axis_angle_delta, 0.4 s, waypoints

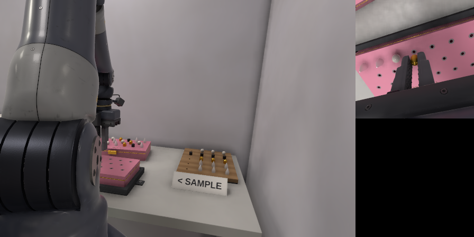R 331 267 949, 1 0 -100, 40 -92 0, 12. Base. Camera -51 -260 1174, 83 52 -19, 54 -84 6

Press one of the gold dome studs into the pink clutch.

position: 0.0 0.1 -1.9; gripper: 0.0
base: 0.0 0.0 0.0
